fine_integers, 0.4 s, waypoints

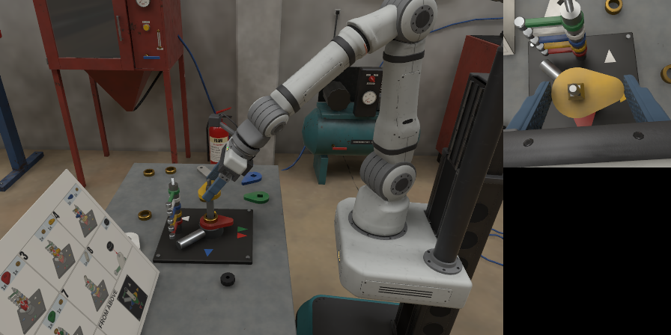R 508 176 962, 59 6 -81, 12 -99 1, 76. Camera 314 931 1434, 11 -87 -48, -99 -13 1
50798,17594,96179,-29543,-1830,-9683,7588

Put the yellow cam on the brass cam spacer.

50800,17688,90568,-29519,-1822,-9698,6647
